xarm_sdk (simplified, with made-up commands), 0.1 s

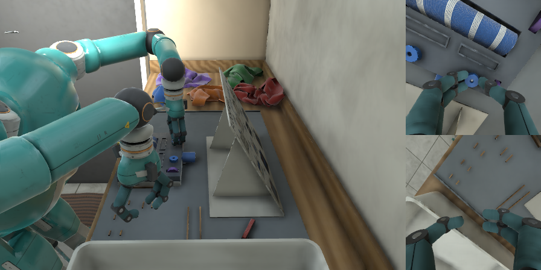R 378 -281 133, 0 0 -100, 69 73 0, 29, tips 0 -24 130, 12 22 130, -12 22 131. L 419 146 63, -1 -1 -100, -39 92 -1, 17, tips 0 17 145, 12 -17 147, -12 -17 147. Base. Camera 490 -807 606, 2 87 -49, 100 -2 0
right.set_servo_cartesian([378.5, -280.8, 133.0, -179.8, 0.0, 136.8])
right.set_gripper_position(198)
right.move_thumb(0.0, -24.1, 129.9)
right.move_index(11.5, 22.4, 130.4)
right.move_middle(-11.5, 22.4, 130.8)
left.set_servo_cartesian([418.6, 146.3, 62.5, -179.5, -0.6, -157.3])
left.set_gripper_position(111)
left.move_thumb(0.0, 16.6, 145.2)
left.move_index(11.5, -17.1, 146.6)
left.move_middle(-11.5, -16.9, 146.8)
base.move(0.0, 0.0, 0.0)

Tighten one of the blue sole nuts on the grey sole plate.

right.set_servo_cartesian([378.3, -280.7, 133.1, -179.8, 0.0, 136.8])
right.move_thumb(0.0, -24.0, 129.9)
right.move_index(11.5, 22.5, 130.2)
right.move_middle(-11.5, 23.0, 130.4)
left.set_servo_cartesian([418.6, 146.3, 64.0, -179.5, -0.6, -153.2])
left.set_gripper_position(137)
left.move_thumb(0.0, 19.2, 145.2)
left.move_index(11.5, -19.5, 146.6)
left.move_middle(-11.5, -19.5, 146.8)
base.move(-0.1, 0.0, 0.0)
